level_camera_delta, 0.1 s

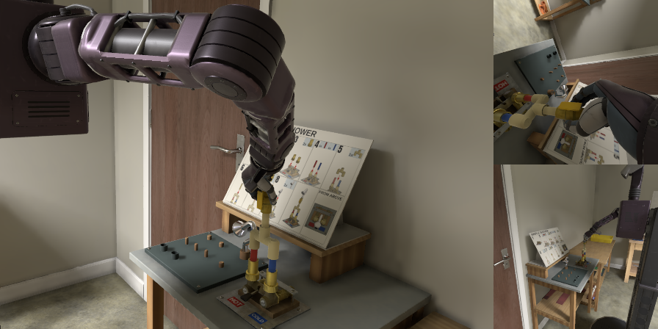R 57 267 829, 43 82 37, -64 -1 77, 23, tips 12 22 104, 20 58 105, 6 58 105, -8 36 47, -18 35 42. Base. Camera 513, 1 23 97, 100 -6 0

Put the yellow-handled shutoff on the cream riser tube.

R500503500500500500485t501510498i498494499m499496499r500500500l500500500 B500500500
